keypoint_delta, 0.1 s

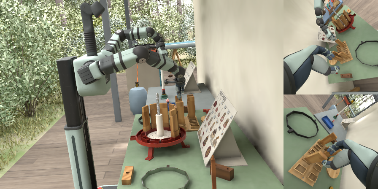R 189 479 1764, 1 100 -1, 11 1 99, 30, tips 13 18 104, 20 60 105, 6 61 105, -8 34 55. L 125 300 2080, 0 100 1, -32 -1 95, 30, tips 12 -18 104, 20 -60 105, 6 -61 105, -8 -34 55. Base. Camera 686, -2 24 97, 99 10 0

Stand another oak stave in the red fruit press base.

R503512510501500497497499506t500500500i500500500m500500500r500500500 L500500499498499505501499497t500500500i500501500r500500500 B500500500
